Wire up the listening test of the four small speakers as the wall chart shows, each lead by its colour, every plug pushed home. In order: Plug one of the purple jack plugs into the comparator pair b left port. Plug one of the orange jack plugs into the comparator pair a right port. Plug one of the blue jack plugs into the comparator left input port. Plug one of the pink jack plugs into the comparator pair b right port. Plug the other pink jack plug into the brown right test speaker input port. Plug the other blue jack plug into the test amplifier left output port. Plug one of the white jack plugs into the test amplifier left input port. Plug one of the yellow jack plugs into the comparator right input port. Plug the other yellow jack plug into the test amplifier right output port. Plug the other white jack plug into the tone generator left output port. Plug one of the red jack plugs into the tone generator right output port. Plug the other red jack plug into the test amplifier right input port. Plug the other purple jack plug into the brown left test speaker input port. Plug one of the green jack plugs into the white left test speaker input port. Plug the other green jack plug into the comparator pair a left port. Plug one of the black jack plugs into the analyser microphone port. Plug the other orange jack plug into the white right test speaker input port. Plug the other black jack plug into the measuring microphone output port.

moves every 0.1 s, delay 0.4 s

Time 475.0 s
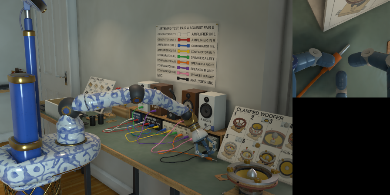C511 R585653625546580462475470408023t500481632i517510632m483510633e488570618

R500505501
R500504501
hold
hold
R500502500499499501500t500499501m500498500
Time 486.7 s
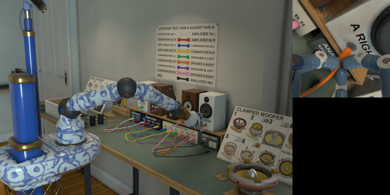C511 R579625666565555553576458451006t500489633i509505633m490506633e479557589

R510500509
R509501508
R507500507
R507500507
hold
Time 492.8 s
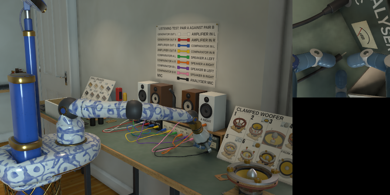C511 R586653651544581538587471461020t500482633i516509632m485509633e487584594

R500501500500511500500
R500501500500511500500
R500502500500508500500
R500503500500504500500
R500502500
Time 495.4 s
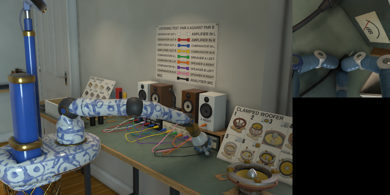C511 R586658650550582530579471447008t500487633i507504630m489508633e487581596

R499494500i501500502m505494496
R496489497m504494496
R492485494t500503497i501501501m503495496
R486480491500499500500e491475485
R481476488m504495496
R476472485500499500500
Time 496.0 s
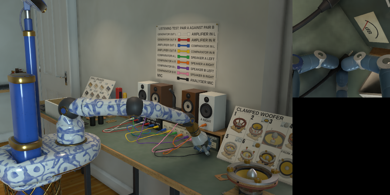C511 R586657650550582530580471447008t500487633i508505631m489508633e487581595

R471470483501498500500
R467469485501498500500t500504497i499499500m505494496
R464470489501498500500
R463472496500498500500t500505497
R463471504500498500500
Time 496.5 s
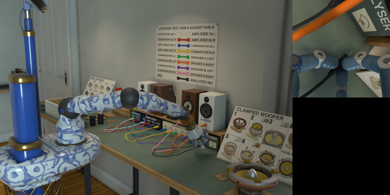C511 R578646645550581530580470447009t500487633i509505632m489508633e481567586

R463472512500498501500m505494495
R463474519501497501500
R465477526
R466480532501498500500
R468484537500498500500
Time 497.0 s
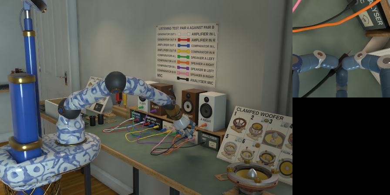C511 R559630641551580532581469450009t500487633i509505632m489508633e467547576

R471487539500498500500
R474491542501498500500t500504497m504495496
R476495544501498500500t500504498i500500501m503495497
R478498546500497500500
R480500547
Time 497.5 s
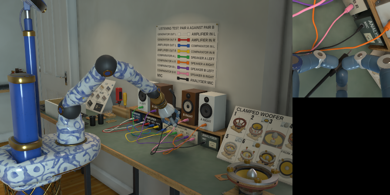C511 R540618655550579534582469452009t500487633i509505632m489508633e457530584

R485503548501498500500
R489505548
R494508548501498499500
R499509547501498499500t500504497i499500500m504495496
R505511545501498500500t500505497i499500499
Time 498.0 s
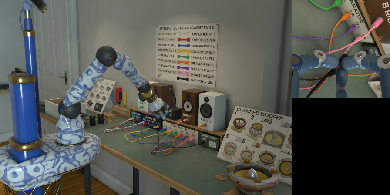C511 R527615680549579537584469455009t500487633i509505632m489508633e456522602

R511512541500498499500m505494495
R513512535
R514511530501499499500e518523519
R513508523e514520514
R511506516e509514511
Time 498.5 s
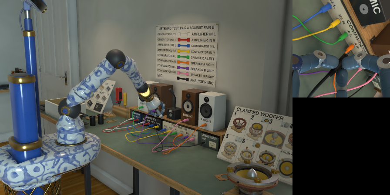C511 R525620706548578539585469458009t500487633i509505632m489508633e465528618

R508503509e506509507
R506501504t500504497m504495496
R503500501i500500501
hold
hold
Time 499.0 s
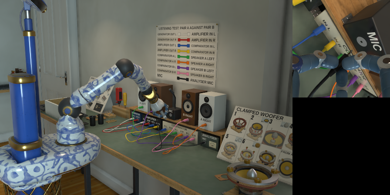C511 R532626721548578540586469459009t500487633i509505632m489508633e474540629

Rm503495497
R501499501500501499500
R502498502501502498500
R503497503502503498500
R503497503502503498500
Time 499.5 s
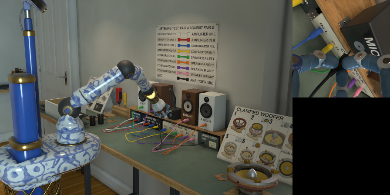C511 R533626722548578541586468459009t500487633i509505632m489508633e475541629

R503497502
hold
R500500500500501500500
hold
hold
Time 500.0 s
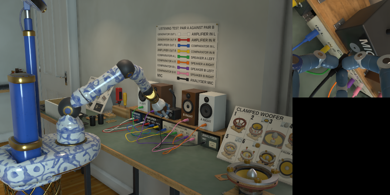C511 R534625723552575540583467455009t500487633i509505632m489508633e474540631

hold
R501499500
R501499501499500501500
R502500502
R503500503
R504500503500500501500
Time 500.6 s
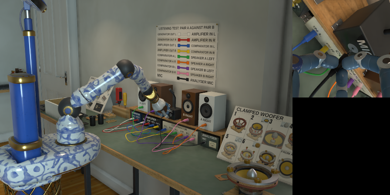C511 R535625724553575540582467454009t500487633i509505632m489508633e474540632

R503499502
hold
R500500500m504495496
Ri500499499
hold
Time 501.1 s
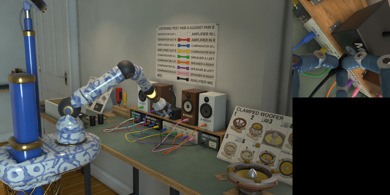C511 R536625725551576539583468454009t500487633i509505632m488508633e475542632

hold
hold
Ri498499499m504496497
Ri498499498
R500500499503499496500t500505497m505495496
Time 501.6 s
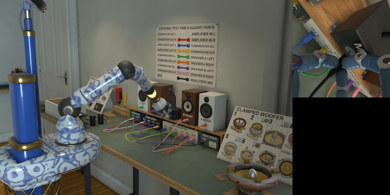C511 R536625725551576539583468454009t500487633i509505632m488507633e475542632

R500500499507497491500t500506496i497499498m506494495
R499500499508497490500t500505497
R498501499507497492500
R499500500504498495500t500506496
R500499501i498499499m507493494
R502499502
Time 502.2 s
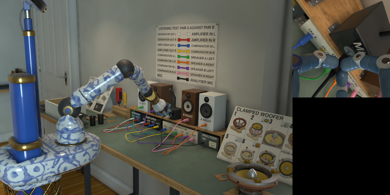C511 R536625725556569545581464454007t500487633i507503630m489508633e474540632

R504500503i500500501m506493495
R504500503i499500500m507493494
R505500504t500507495i498499499m508492493
Rt500508494i497498498m510492492
R502500502t500509494i496497497m511491491
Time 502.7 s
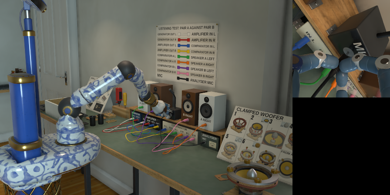C511 R536625725559563550580461454006t500487633i505503629m489508633e475542629

Rt500510493i495497496m512490490
hold
Rt500509494i496498497m510492491
R501500501t500504498i499499500m505496497
R500500500t500499500i501500501m499500500
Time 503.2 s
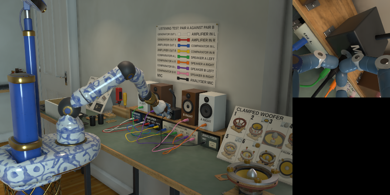C511 R538625726559563550580461454006t500487633i505503629m488507633e476542630

R499501499501500498500i502501501m499501500
R498501498503500496500t500498500i503502501m498501500
R496502497505500494500t500497500i503502501m498501500
R495502495507500492500t500496500i503502500m497501500
R495502496507500493500
R497501497505500494500t500499500i504502501m499500500
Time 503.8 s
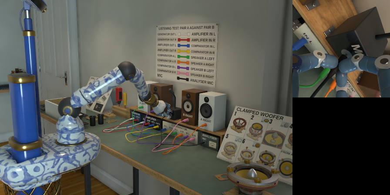C511 R537625726561561550579460454007t500486633i505503629m487508633e476543629

R498501498503501496500t500501500i505503503
Ri505503503
hold
Rt500503500i500500502m502499500
Rt500506500i497498501m505497500
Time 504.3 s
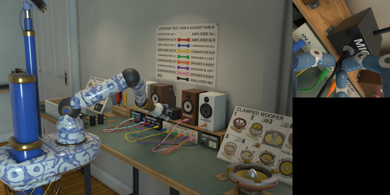C511 R535625724567549556574456449015t500482633i509505629m485509633e481550622

hold
Rt500505500i496497500m505497500
Ri496497500m505497500
Rt500500499i496498500m500500499
Ri498499500
Rt500505496i495498496m507496495
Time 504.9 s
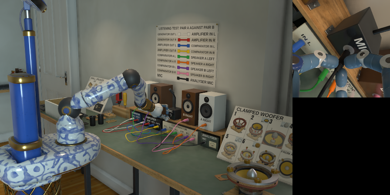C511 R535625724568548556573456448010t500488633i511506633m488507633e482551621

Rt500506497
R500500501i495498496m508495495
R501499501t500507496i494497495m509494494
R503498502m510494493
R504498503t500508495i494496496m510493493
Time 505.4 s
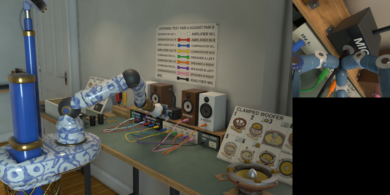C511 R535625724568548556573456448007t500488633i508504633m488507633e482551621

R506499505i494496496m511493492
R508500506t500509494i493496496
R508500506m513493491
R507501506t500510493i492495495m513492490
Ri490495493m514492490
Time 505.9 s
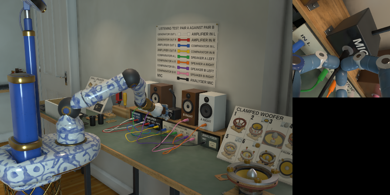C511 R535625724568548556574456448006t500488633i507504631m489506633e481551622

R506500504
Rt500512492i489494492m515492489
Rm516491488
Rt500513491i488493491m517491487
R504500503
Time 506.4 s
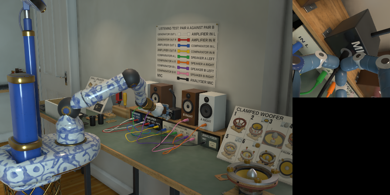C511 R536625725568548556574456448006t500488633i507504630m488506633e482551623

R503500502t500512492i489494492m516492489
R502500501t500505497i495497497m507496496
R502500501t500499500i500500499m500499500
R501500501i501501500m499501500
R500500500i500500499m501500500
R499498499i501501500m499501500
R498496498t500497500i503501500m497501500
R495493496499499501500t500491500i509505502m492505500
R492491493498500502500t500486499i514508502m489507499
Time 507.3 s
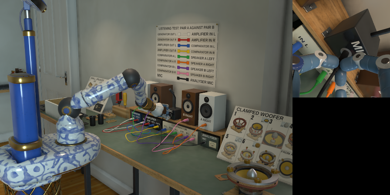C511 R536625725568548556573456448006t500487633i507504630m488506633e482551622

R487488489497500503500t500487500i514509502m490507500
R483486486496500505500t500493499e484473492
R478484481495500507500m497502500
R474484477494500508500
R470484475492500509500
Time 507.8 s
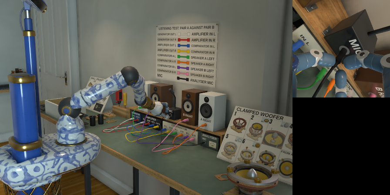C511 R534622723567550555574456449022t500479633i514508631m482510633e479547621

R467484473491500510500i501500500e451455501
R467485472491501510500e447458503
R469486473492501510500e447464505
R473487477493500509500e455474501
R477489481495500507500e469484494
